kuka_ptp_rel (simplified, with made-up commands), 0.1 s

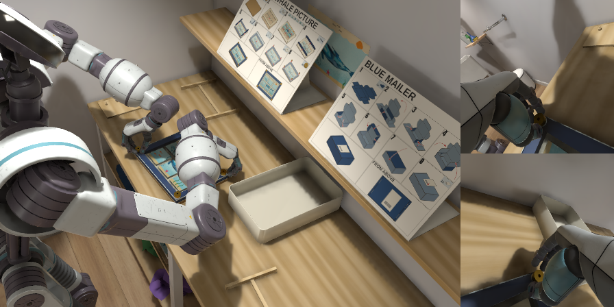R joints 58 6 -72 84 9 -104 100, 666 117 53, 0 -1 -100, 80 -60 0, 31, tips 20 33 152, 33 83 154, 9 85 154. L joints 71 60 -92 110 79 -104 -159, 427 372 53, 0 0 -100, 84 -54 0, 10, tips 15 -43 152, 35 -77 155, 9 -70 153. Torso joints 548. Base. Camera -25 -972 1342, 40 61 -68, 86 -51 5

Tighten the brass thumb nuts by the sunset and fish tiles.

R: PTP_REL {A1 0.03, A2 0.23, A3 -0.11, A4 0.29, A5 0.10, A6 0.37, A7 -0.42}
R: GRIP(35.0)
R: SET_index({index_x 1.0, index_y -0.6, index_z 0.9})
L: GRIP(0.0)
L: SET_thumb({thumb_x 0.3, thumb_y 2.1, thumb_z 0.6})
L: SET_index({index_x 0.0, index_y -1.1, index_z 0.1})
L: SET_middle({middle_x -0.2, middle_y -1.1, middle_z 0.1})
